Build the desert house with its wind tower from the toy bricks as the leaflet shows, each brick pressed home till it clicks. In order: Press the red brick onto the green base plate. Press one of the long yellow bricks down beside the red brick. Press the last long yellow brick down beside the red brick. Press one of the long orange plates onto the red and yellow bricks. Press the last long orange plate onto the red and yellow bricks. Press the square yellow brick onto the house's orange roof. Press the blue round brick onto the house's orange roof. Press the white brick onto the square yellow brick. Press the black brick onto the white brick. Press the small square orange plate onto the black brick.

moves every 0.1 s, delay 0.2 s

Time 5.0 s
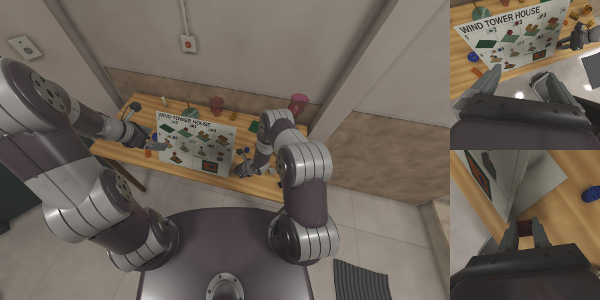C558 R516709358462586533568501573030e539587336 L435635354538584539572500430094e436533293

R496466459495501502500
R490469458495502503500
R484471458495502503500
R479473460495501503500
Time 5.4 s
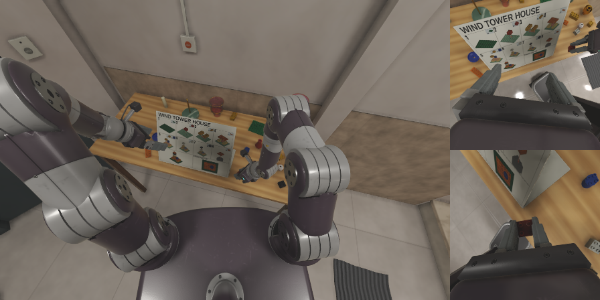C558 R516693342461588529570507571030e537571329 L435635354538584539572500430094e436533293

R471476465494500503500
R466480473494500503500
R468487486494500502500
R474493497495500500500
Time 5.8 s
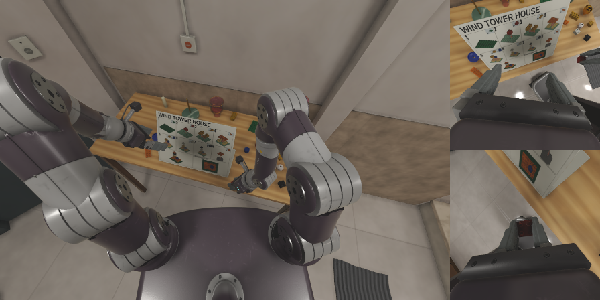C558 R505682327459588523571515569030e525561318 L435635354538584539572500430094e436533294

R486498501
R496499501
hold
hold
